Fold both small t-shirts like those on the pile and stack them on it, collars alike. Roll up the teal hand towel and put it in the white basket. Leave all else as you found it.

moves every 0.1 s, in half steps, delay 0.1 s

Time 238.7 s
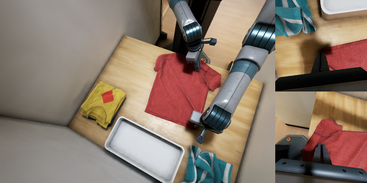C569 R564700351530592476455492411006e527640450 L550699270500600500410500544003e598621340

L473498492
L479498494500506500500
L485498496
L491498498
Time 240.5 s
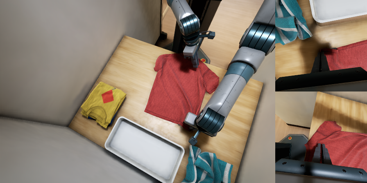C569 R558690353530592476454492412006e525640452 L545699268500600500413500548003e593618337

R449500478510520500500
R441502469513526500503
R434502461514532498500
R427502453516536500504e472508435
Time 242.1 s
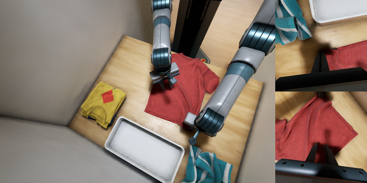C569 R515693321513599490404510473031e512639412 L545699268500600500413500548003e593618337

R422500431512550507500e455470409
R421502433512548507500
R425502434511548509500
R430502437509546507504
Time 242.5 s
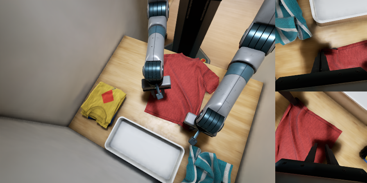C569 R503693310508599494400508500034e507635399 L545699268500600500413500548003e593618337

R438500443508542509500
R444500448507538508500
R450498456505532507500
R458498462503526505500
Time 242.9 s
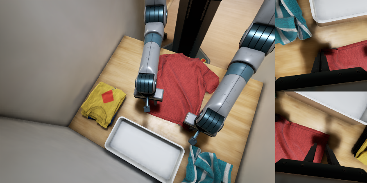C569 R493694301503600498403504523038e504629387 L545699268500600500413500548003e593618337

R468498473502520504500
R479498481502514504500
R487498490
hold
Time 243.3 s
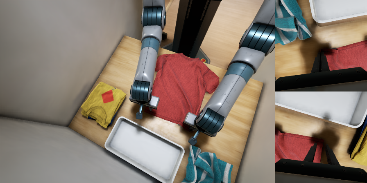C569 R487694296501600500406501535038e502625380 L545699268500600500413500548003e593618337

hold
hold
R500498503
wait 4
R502496504
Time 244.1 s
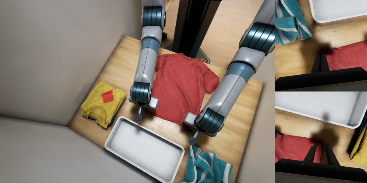C569 R486694295500600500407500536038e502624379 L545699268500600500413500548003e593618337

hold
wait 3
R500504503
R500510503
R500518503
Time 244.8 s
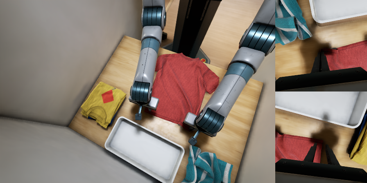C569 R486694295500600500407500536038e502624379 L545699268500600500413500548003e593618337

R500522503
R500524500
R500524503
R499522502
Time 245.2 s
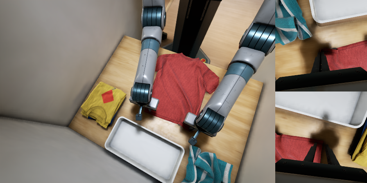C569 R486697295500600500407500536038e502624379 L545699268500600500413500548003e593618337

R500518503
R500512503
R502508501
hold
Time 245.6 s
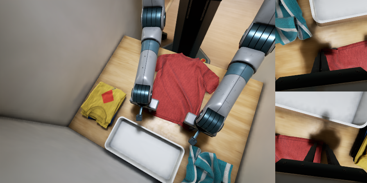C569 R486700295500600500407500536038e501624379 L545699268500600500413500548003e593618337

hold
R500502503500500500503
R500502503500500500503
R500502503500500500503
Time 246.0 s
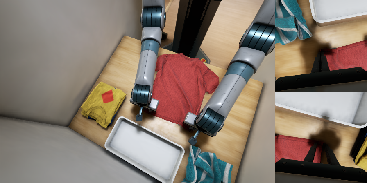C569 R486701295500600500407500536038e501624379 L545699268500600500413500548003e593618337

hold
hold
hold
R500502503500500500494
hold
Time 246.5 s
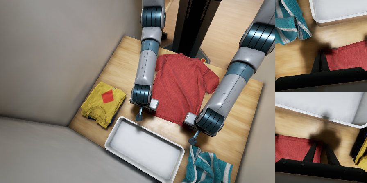C569 R487701295500600500407500536034e501624379 L545699268500600500413500548003e593618337

hold
hold
R499502504502500501494
hold
hold
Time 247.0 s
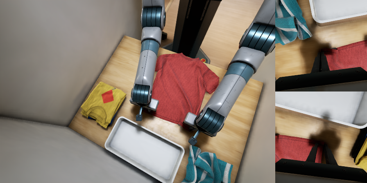C569 R487701295501600500407501536028e501624379 L545699268500600500413500548003e593618337

hold
R499502504499500502494
hold
R499502504500500500493
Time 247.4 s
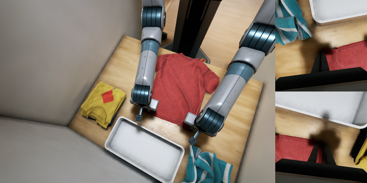C569 R487701295500600500407500536023e501624379 L545699268500600500413500548003e593618337

hold
R499502504502500501495
hold
R499502504502500501496
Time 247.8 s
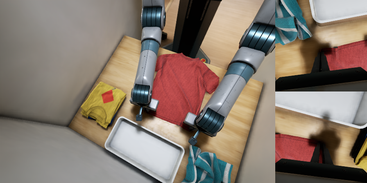C569 R487701295501600500407501536011e501624379 L545699268500600500413500548003e593618337

hold
R499502504500500500495
hold
hold
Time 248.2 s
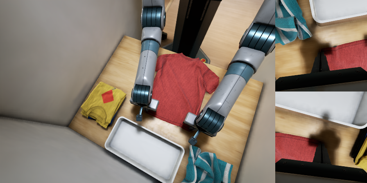C569 R486701295500600500407500536002e501624379 L545699268500600500413500548003e593618337

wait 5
R499498504
R499494504
R499492504
R500488503
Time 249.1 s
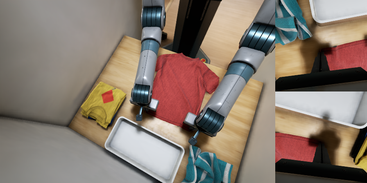C569 R486701295500600500407500536002e501624379 L545699268500600500413500548003e593618337

R500490503
R499492502500502500500 L499498502
R494496501 L494498501
R490496500500504500500 L490498497
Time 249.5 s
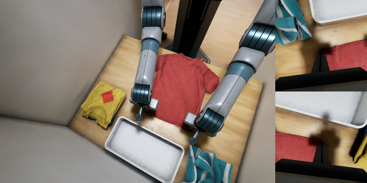C569 R486700295500600500407500536002e501624379 L545699268500600500413500548003e593618337

R484498500500504500500 L485496496
R482498501500506500500 L482496494500498500500
R482498501500506500500 L481498495
R480498500500508500500 L479498494
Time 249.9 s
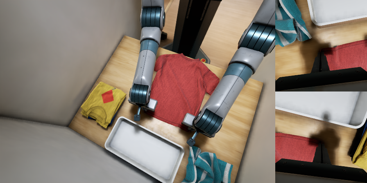C569 R484699295500600500408500538002e500624379 L543699267500600500412500548003e591617336

R480498500 L479498494500498500500
R479498501500508500500 L478496493
R479498501 L479498494500498500500
R480496500500508500500 L482496494
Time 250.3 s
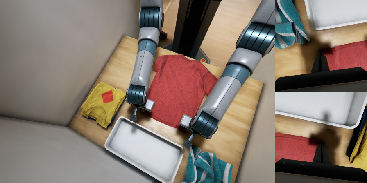C569 R481699295500600500409500541002e499623378 L539699266500600501412500547003e587614334

R483496499 L484496495497498500500
R486496499499506502500 L485496496
R489498501 L488498499499498502500
L491498498500498500500
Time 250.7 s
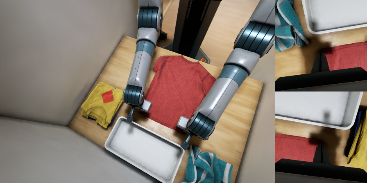C569 R478699294500600500410500544002e497623377 L537699265500600500411500546003e585611333

R495498503500502500500
hold
hold
hold
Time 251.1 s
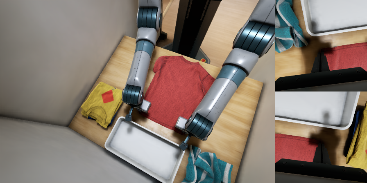C569 R477699294500600500411500546002e497623377 L535700264500600500411500546003e583610332

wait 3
L502496504
hold
L505496504
hold
hold
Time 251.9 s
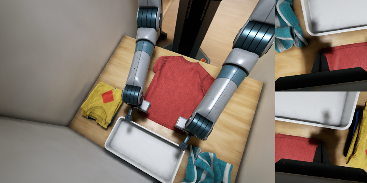C569 R477699294500600500411500546002e497623377 L536699264500600500411500546003e583610332

hold
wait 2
R502498501498500499500 L500490503497500500500
R502498501497500498500 L499482504496500499500
R500498503495500493500 L495476506494500498500
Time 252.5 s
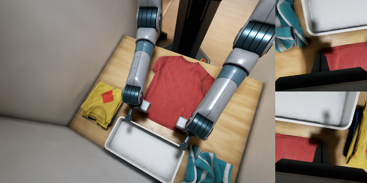C569 R477699294500600500411500546002e497623377 L536699264500600500411500546003e583610332

R500496503492500491500 L490470510492500497500
R499496502490500487500 L483468512492500497500
R499498502487498485500 L476468514492500497500
R500498503486498482500 L468470518491498495500
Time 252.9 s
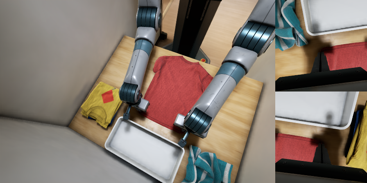C569 R477699294505600496411506545002e496624379 L534695265502600496411503545003e584613335

R502498501485498480500 L463472522491498495500
R502496501483500479500 L457478525489498494500
R502496501483500479500 L453486527489500494500
R500496503483500479500 L453494527489500494500
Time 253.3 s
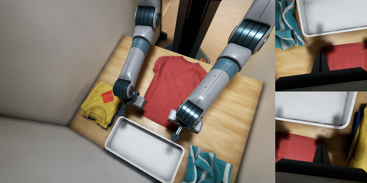C569 R477699294515598489412519544002e495626382 L528691268504600491411508544003e582614338

R500498503483498479500 L456502527490500497500
R502496501483498479500 L462510523490500497500
R502496501485500480500 L467516520490500497500
R502496501485500483500 L473520515490500497500
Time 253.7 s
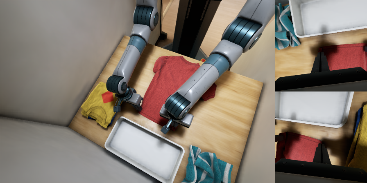C569 R477699294526595480414532541002e493628386 L521692272507599486411512544003e578615341

R502496501488500486500 L480522512491500495500
R502498501490500490500 L488522509492500497500
R502498501493500492500 L495520506494500498500
R502498501 L498514503496500499500
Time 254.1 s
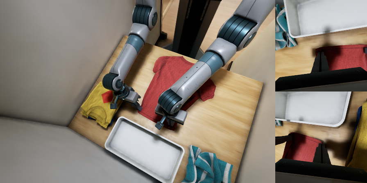C569 R477699294533591475417540539002e492629388 L518696273509598481411516543003e574614343

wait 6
R503496500
hold
hold
hold
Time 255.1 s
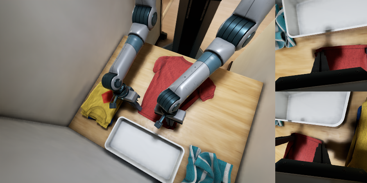C569 R477699294534590474418542538002e492629388 L518697274509598480411517543003e573614344

hold
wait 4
L503498502500500500510
L502498504500500500504
hold
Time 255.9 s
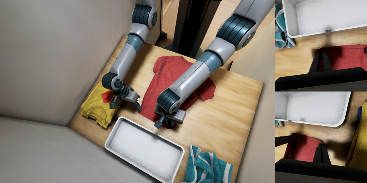C569 R477699294534590474418542538002e492629388 L518697274509598480411517543013e573614344

L500498503
L499498504500500500513
L498500503
L496498505
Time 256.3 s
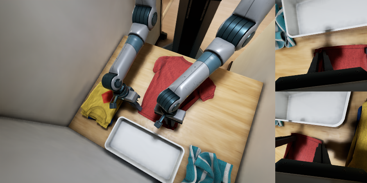C569 R477699294534590474418542538002e492629388 L518697274509598480411517543017e573614344

L493498505
L492498507
L488498509
L487500510
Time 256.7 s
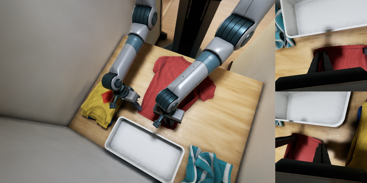C569 R477699294534590474418542538002e492629388 L516698274509598480411517543017e572614344

L484498510
L487496510
L487490510
L491482511
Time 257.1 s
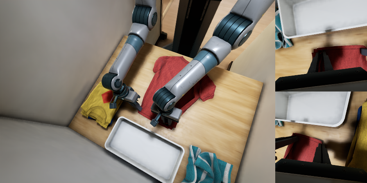C569 R477699294534590474418542538002e492629388 L514698276509598480411517543017e570613344

L493472512
L497464513
L500460513
L508460516
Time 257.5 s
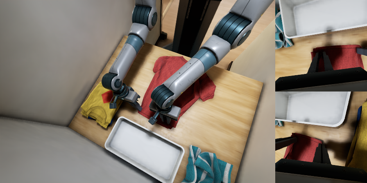C569 R477699294534590474418542538002e492629388 L512694277509598480411517543017e570614345

L522462520
L545464527503500502504
L570466534506500502500
L595468544508500503503
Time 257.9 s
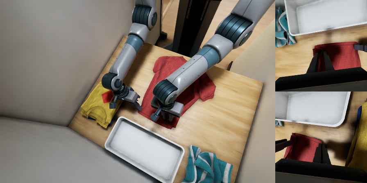C569 R477699294534590474418542538002e492629388 L515688280509598481411516543021e574617348

L615468552510500503500
L628470554512500504504e612556532
L634472556513500505500
L638472557513500505504
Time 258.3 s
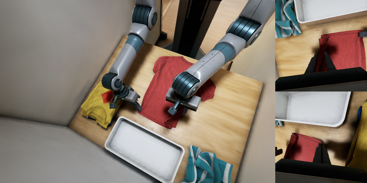C569 R477699294534590474418542538002e492629388 L532684287506599485411512544029e588627353

L638474557513502505500
L640476558513502503503
L638478557513502503500
L636478556513500503503
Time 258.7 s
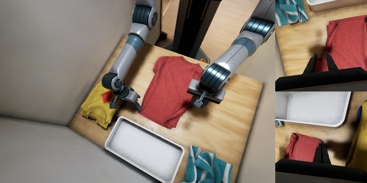C569 R477699294534590474418542538002e492629388 L552680296503600492411506545036e606634360

L629480553512500504500
L614482546512500504500
L588486536
L560490524507502501500
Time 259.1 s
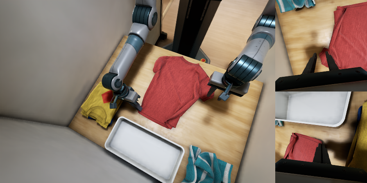C569 R477699294534590474418542538002e492629388 L571677303500600498411501545039e622637366

L535494514
hold
hold
hold
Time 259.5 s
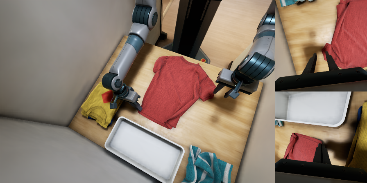C569 R477699294534590474418542538002e492629388 L577676306500600500411500546039e627637368

hold
hold
hold
L497500500
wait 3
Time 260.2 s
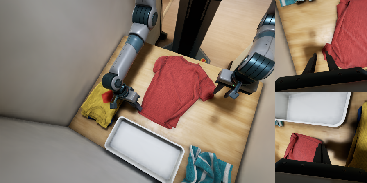C569 R477699294534590474418542538002e492629388 L577676305500600500411500546039e627637368

hold
L501508508
L503518515500500500503
L503538528
L504552536
L504566544
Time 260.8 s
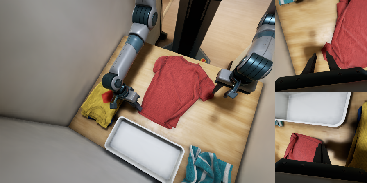C569 R477699294534590474418542538002e492629388 L577679307500600500411500546042e628638370

L504574546
L504572541
L503566532
L501554521
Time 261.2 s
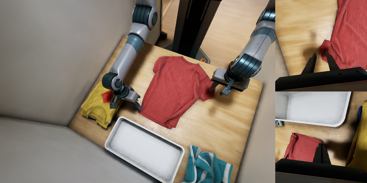C569 R477699294534590474418542538002e492629388 L578688313500600500411500546042e630639377

L500544513
L501536506
L500532503
L499524502
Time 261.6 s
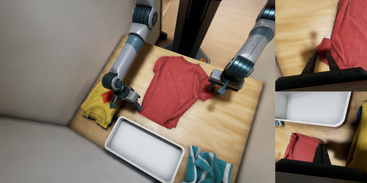C569 R477699294534590474418542538002e492629388 L578697316500600500411500546042e631640381

L499518502
hold
hold
hold
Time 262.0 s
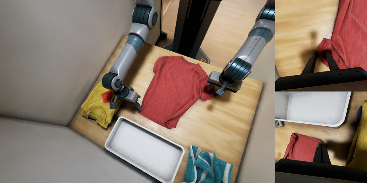C569 R477699294534590474418542538002e492629388 L578700316500600500411500546041e631640381

L502504501
hold
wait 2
L500504503500498500494
L498504503500498500488
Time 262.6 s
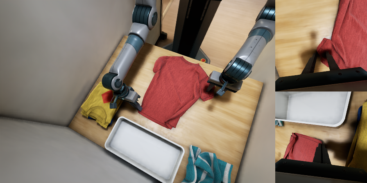C569 R477699294534590474418542538002e492629388 L578700316500600500411500546042e631640381

L496504505
L496504505498500499493
L495504506
L496504505498500499495
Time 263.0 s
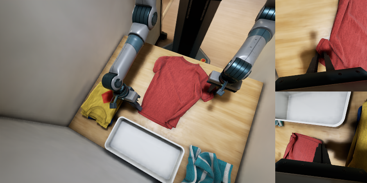C569 R477699294534590474418542538002e492629388 L577701316499600500411499546023e631640382

L495504506
L495504506501500498493
L495504506
L495504506501500498497
